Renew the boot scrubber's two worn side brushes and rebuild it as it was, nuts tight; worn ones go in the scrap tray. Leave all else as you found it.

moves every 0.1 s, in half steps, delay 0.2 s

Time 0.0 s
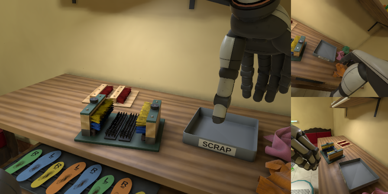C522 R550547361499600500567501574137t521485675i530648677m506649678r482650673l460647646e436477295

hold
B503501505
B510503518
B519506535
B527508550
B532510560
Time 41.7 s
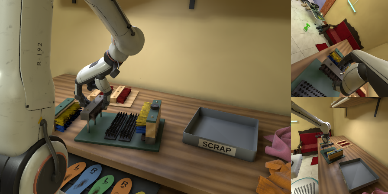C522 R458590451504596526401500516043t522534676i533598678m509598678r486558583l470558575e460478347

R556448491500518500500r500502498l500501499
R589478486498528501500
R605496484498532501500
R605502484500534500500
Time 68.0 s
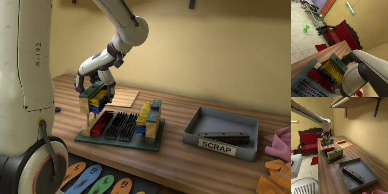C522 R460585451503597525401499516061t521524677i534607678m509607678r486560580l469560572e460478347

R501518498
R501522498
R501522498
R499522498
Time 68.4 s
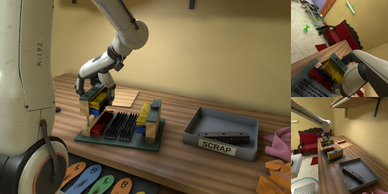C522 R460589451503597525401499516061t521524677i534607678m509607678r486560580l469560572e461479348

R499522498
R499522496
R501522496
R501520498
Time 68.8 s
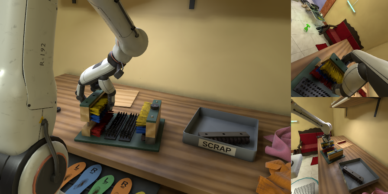C522 R460595451503597525401499516061t521524677i534607678m509607678r486560580l469560572e462479351

R501518498
R499516498
R499512498
R499506498
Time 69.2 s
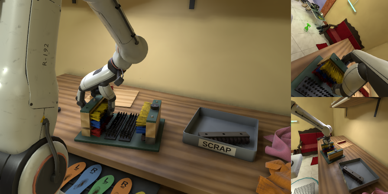C522 R460600451503597525401499516061t521524677i534607678m509607678r486560580l469560572e463480353

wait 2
R501500498t501513498i499493499m500494498
R501498498t501500500i500499500m500499500
Rt500499500i500501500m500501500
R501498498499500498500t500499500i500502500m500502500
Rt500499500i500502500m500502500
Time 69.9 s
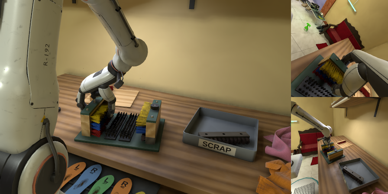C522 R460601451503597525401499516064t522522677i534608678m509608678r486560580l469560572e463480354

R499496498t500498500i500502500m500502500
R499476498t500494500i500508500m500507500r500500504l501497503
R499454498t500495500i500506500m500506500r500498505l500498504
R501432498t500497500r500496506l501497508
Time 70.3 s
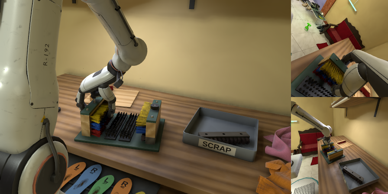C522 R460599451504597525401500516071t521520677i534612678m509611678r486560580l469559573e462480353

R501420498r500498508l500499505
R498410501
R487414506498500501500r500501505l500500502
R457444526492500502500r500500503l501500502
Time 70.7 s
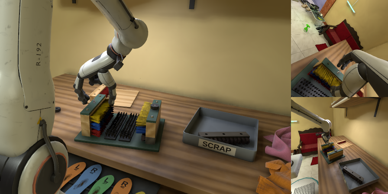C522 R460582451504597525401500516078t521517677i534615678m509616678r486557590l469556580e460478345

R428474547489500505500r500500503l501500502
R413494555487502506500l501500502
R410496556489502505500l500500502
R409498554491500505500
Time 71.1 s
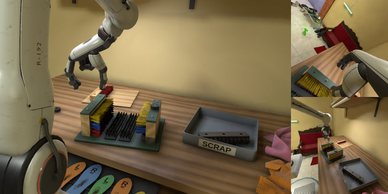C522 R447574460502598518401499517078t521517677i534615678m509616678r486557593l470556582e459479351

R409500554491500505500l500499502
R410500556489502507500
R411502553491502507500
R415516552491502507500
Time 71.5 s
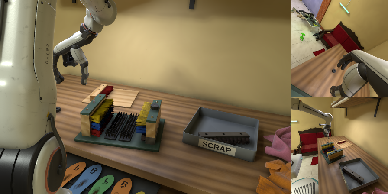C522 R427574472500600508402499518078t521517677i534615678m509616678r486557594l469555585e456484366

R422534548493502506500
R443562534495500505500
R466584520499500504500
R488596508
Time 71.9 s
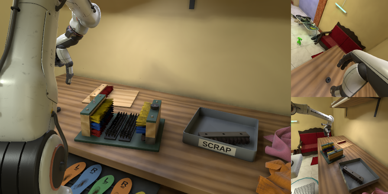C522 R410582482498600500402498518078t521517677i534616678m509616678r486557594l469555585e451492380

R498594501503502503500
R501576498502502501500
R503554497
R501526498
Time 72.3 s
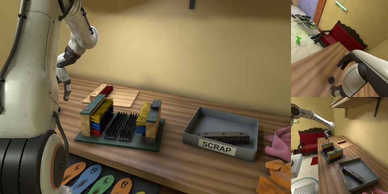C522 R408602483497600500402497519078t521517677i534616678m509616678r486557594l470555585e450497387

hold
hold
hold
R501510498t500506500i500494500m500494500
R503520497t500511500i500489500m500489500
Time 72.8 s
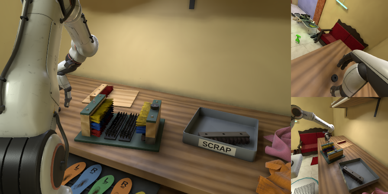C522 R408605483497600501402496519078t521517677i534616678m509616678r486557594l470555585e450498387

R503522497t500512500i500488500m500488500
R501516498t500510500i500495500m500495500
R499512498t500503500i500495500m500496500
R501510498t500502500i500497500
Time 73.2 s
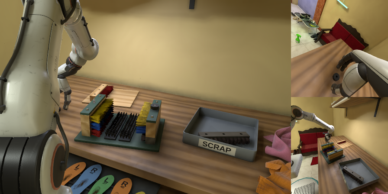C522 R409610483497600501402497519056t522528677i534604678m509604678r486557594l470555585e450499389

R501506498l501500499
Rt500510498i499494499m500494499r500500497l501501497
Rt500501500i499500500m500499500r499500500l501500500
Ri500501500r500500501l500500501
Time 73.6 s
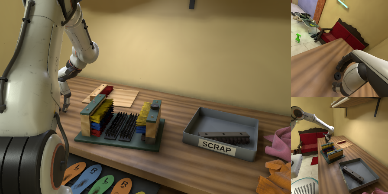C522 R409612483497600501402496519050t522530677i534601678m509602678r486557594l470555585e450500389

Rt500499501i501499501m500498501r500500502
Rt500504500i501495500m500495500
Rt500505500
Rt500505500i500494500m500494500
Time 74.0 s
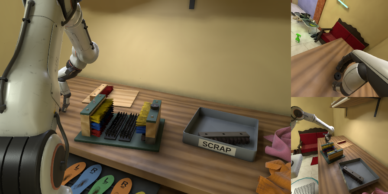C522 R408612483497600501402497519044t522533677i534599678m509599678r486557594l470555585e450500389

Rt500504500i500495500m500495500
Rt500504500i500495500m500495500
Rt500504500i500494500m500495500
Rt500504500i500494500m500495500
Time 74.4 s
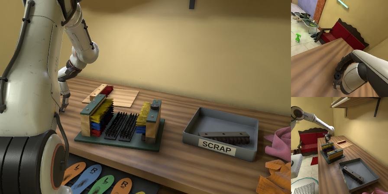C522 R408612483497600501402496519031t522539677i534592678m509591678r486557594l470555585e450500389

Rt500504500i500494500m500495500
Rt500504499i499498499m500498499
Rt501513496i498495497m499495497r500500496l500501497
Rt502522494i498491497m499492496l501500496
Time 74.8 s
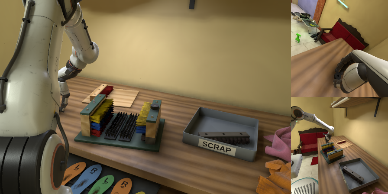C522 R408612483497600501402496519025t522541677i534586679m509587678r486557594l470555585e450500389

R501494498t502523493i498489497m499491496r500500496l501501496
R501476498m500490496r500500496l501501496
R501454498i498487496r500500496
R501428498500498500500t501521494r500500496l501501497
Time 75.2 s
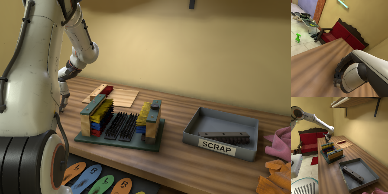C522 R409611483497600501402497519022t522544676i534587678m508587677r486557590l470556581e450499389

R499410498500494500500r500501496l500501497
R501398498500492500500
R507400494498492501500i498488496r499501496l500501497
R524408483498490501500
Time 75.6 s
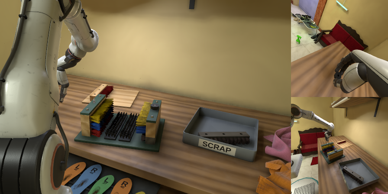C522 R409598483497600501402496517022t522544676i534587678m509587677r486557585l470557577e450496385

R547426468498488501500r499501497l500501497
R569454456498490501500
R581482449498492501500r500502498
R586498443498492499500
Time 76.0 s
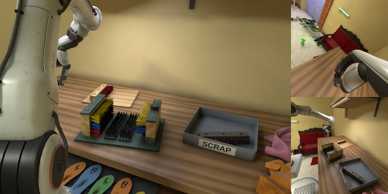C522 R416577478496600501400496509022t522544676i534587678m509587677r486558581l469559573e454491378

R588500443498490499500
R586500443498490499500
R586500443498490499500
R586500443498492499500
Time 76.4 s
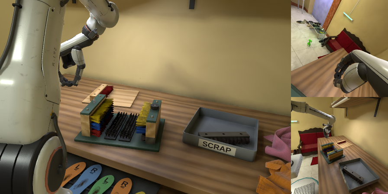C522 R432576468496600502400496503022t522544676i534587678m509587677r486560580l469559572e458487371

R579504449496492499500
R555516464
R530528479
R512520491497498497500
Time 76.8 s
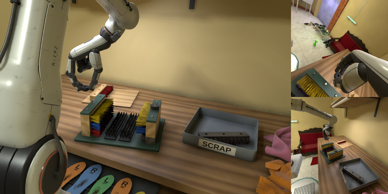C522 R451577456495600501400495497022t522544676i534586678m509587677r486560580l469559572e463484365

hold
hold
hold
hold
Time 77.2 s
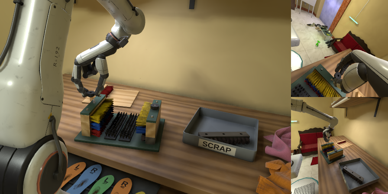C522 R453580454496600500400496496022t522544676i534587678m509587677r486560580l469559572e464485366

R505500495
R508500492
R510498491
R510498491
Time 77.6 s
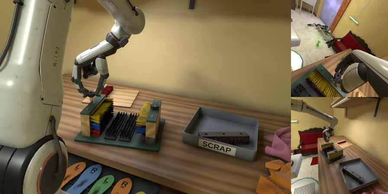C522 R454581454497600500400497496022t522544676i534587678m509587677r486560580l469559572e464485366

R510498491
R510498491
R507502494
R503508495
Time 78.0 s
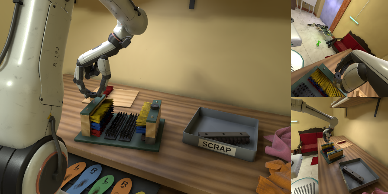C522 R456580452496600500400496496022t522544676i534587678m509587677r486560580l469559572e464484365

R501510498
R501510498
R501510498
R499510498
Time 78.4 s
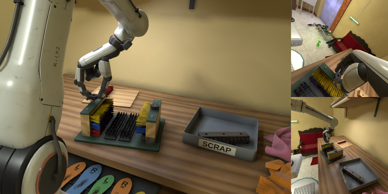C522 R457583452496600500400496496022t522544676i534587678m509587677r486560580l469559572e465485365

R499508498
hold
hold
Rt500512497i499493498m500495498
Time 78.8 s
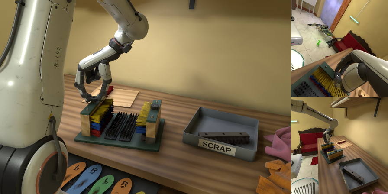C522 R457584452496600500400496496024t522542677i534587678m509587678r486560580l469559572e465485366

Rt500501500i500499500m500499500
Rt500499500i500501500m500501500
Rt500499500i500502500m500502500
R501502498t500498500i500502500m500502500
Rt500498500i500503500m500503500
Rt500492500i499509500m500509500r500498503l500499502
Ri499510500m500509500r500498509l501497508
Rt500495500l500499506
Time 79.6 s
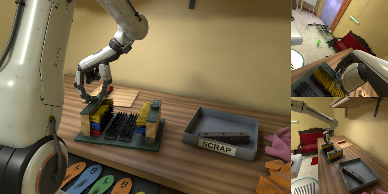C522 R457585452496600500400496496030t522540677i534590678m509591678r486560580l469559572e465485366

Rr500499505l500499503
Rr500500503l500500502
Rr500500503l501500502
R497494490501500504500r500500503l501500502
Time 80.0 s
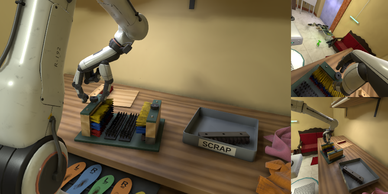C522 R457585452497600500400497496045t521533677i534599678m509599678r486557589l469557579e465485366

R488488480501500510500r500500503l500500502
R477488469499500513500r500500503l500500502
R463494463l500500502
R454498475
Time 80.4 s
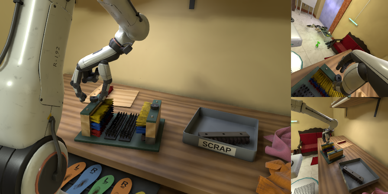C522 R454583449491600500401491496045t521533677i534599678m509599678r486557593l469557582e464484363

R449498502l501499501
R460498530l501499501
R480498547t498501500
R504498553t495500500
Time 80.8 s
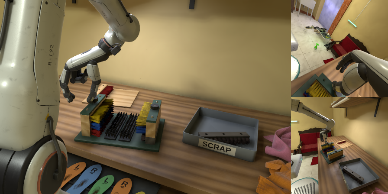C522 R445583447490600500401490496045t524534677i534599678m509599678r486557594l469556584e462482361

R529500546t494497500l500500501
R546502525t495494500
R552500492
R540500464t500494501
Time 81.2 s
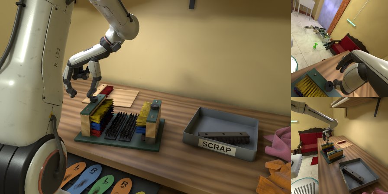C522 R447583458490599499401490496041t519537676i534599678m509599678r486557594l470556585e464487370

R518498453t503495501
R497498451t506499501
R478500450498500501500t508503500
R464500466t507507500
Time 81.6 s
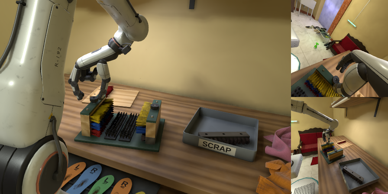C522 R452583450490599500401490496053t516525677i534599678m509599678r486557594l470556585e464484364

R454498498t504509499
R460498528t501505499
R479500545t498503499
R506498550t495501500
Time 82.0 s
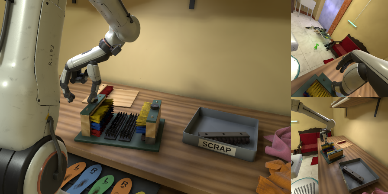C522 R444583447490599500401490496046t525533677i534599678m509599678r486557594l470556585e462483361

R529498546t494498501
R546502525t494495501
R552500492t496492501
R538498465t499494501
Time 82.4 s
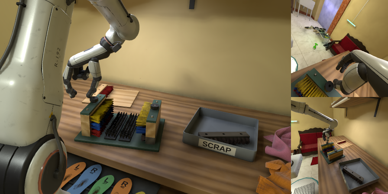C522 R448583458490599499401490496040t520538676i534599678m509599678r486557594l470556585e464487371

R518498452t502494501
R498500449t506498501
R480500450t508503500
R464498466t508507500
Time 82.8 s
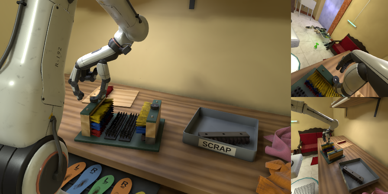C522 R453584451490599500401490495051t514527677i534599678m509599678r486557594l470556585e465485367

R452498499t505509499
R460498528t502506499
R479500545t498504499
R505498548t495501500
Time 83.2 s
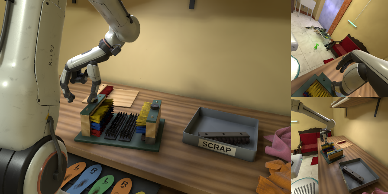C522 R444584449490599499401490496044t527534677i534600678m509599678r486557594l470556585e462483363

R529498546t494498500
R546500525t494495501
R549500491t496492501
R540500464t498493501
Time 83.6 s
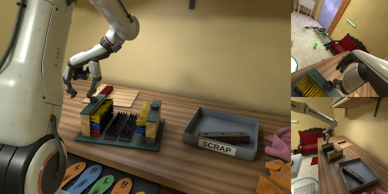C522 R448584458490599499401490496040t521538676i534600678m509599678r486557594l470556585e464487371

R520498451t502494501
R498500449t507497501
R478500450t509502500
R463498464t508507500
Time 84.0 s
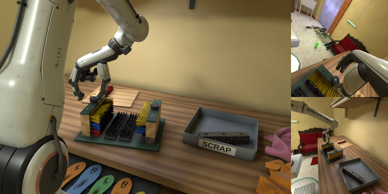C522 R453584451490599500401490495051t515527677i534599678m509599678r486557594l470556585e465485367

R454498498t504509499
R460498528t500505500
R479500545
R503498549t495500500
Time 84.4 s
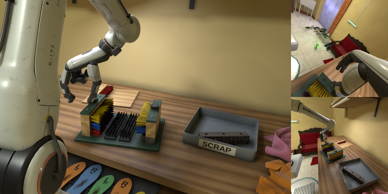C522 R444584449490599499401490496044t527535677i534600678m509599678r486557594l470556585e462483363

R529498546t493497500
R538500533t494494500
R527500513t496492501
Rt500497500
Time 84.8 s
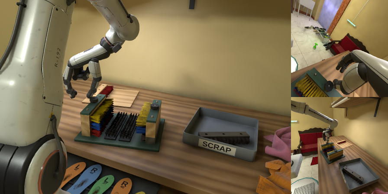C522 R447584458490599499401490496042t520536676i534600678m509599678r486557594l470556585e464487371

hold
Rt502501500
R509498489
R526500472
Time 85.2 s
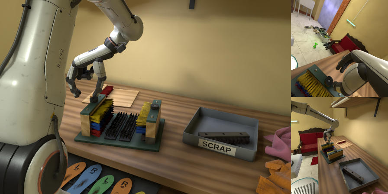C522 R448584459490599499401489496045t520533676i534599678m509599678r486557594l470556585e464488372

R530498459
R520498451t505499501
R498500449t508501500
R476500451t508505500
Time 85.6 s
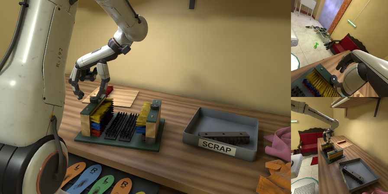C522 R453584452490599500401490495049t516529677i534599678m509599678r486557594l470556585e465485366

R462498469t506508499
R454498500t502507499
R460500528t499501500
R479500543t497499500
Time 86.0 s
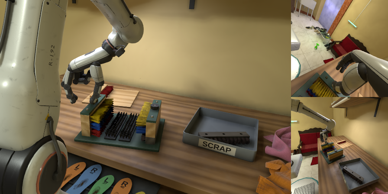C522 R446584447490599500401490496043t525535676i534600678m509599678r486557594l470556585e462483361

R505498548
R529500546502500501500t495496500
R545500527t495493501
R551500490t497490502
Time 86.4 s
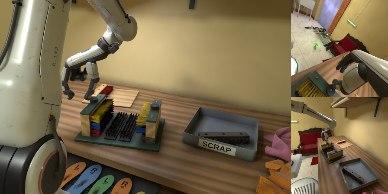C522 R445584456490599499401490496038t522541675i534600678m509599678r486557594l470556585e463486369

R539500462t500491502
R520500451t503494501
R499498451t506499500
R480498450t507503500
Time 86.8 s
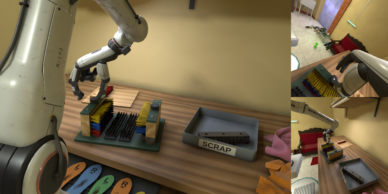C522 R453584452489599501401489495051t515527677i534600678m509599678r486557594l470556585e465485366

R464498466t506507500
R454498498t504509499
R462500527t501505499
R479500545t498504499
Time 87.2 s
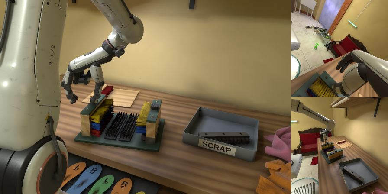C522 R446584447490599500401490496047t524531677i534600678m509599678r486557594l470556585e462483361

R506498550t495502500
R531498545t493498500
R538500531t494495501
R525500514t496492501
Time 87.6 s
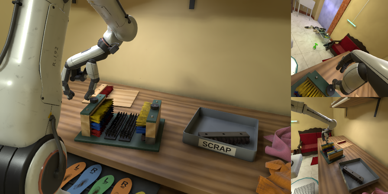C522 R444584455490599499401490496038t524541675i534600678m509599678r486557594l470556585e462485367

R508500500t499495501
Rt501499500
Rt502500500
R510498491
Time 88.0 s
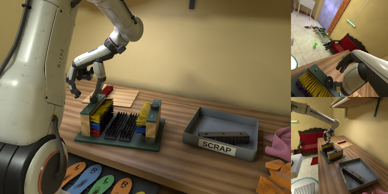C522 R448584459489599500401489496045t519533677i534600678m509599678r486557594l470556585e464488371

R526498474
R531498460
R518498452t504499501
R496498449t508502500
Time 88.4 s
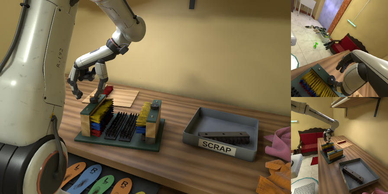C522 R451584456489599501401490495045t516534676i534599678m509599678r486557594l470556585e465487370

R478500450t509506500
R462500467t507509499
R452498499t503508499
R460498528t498501500
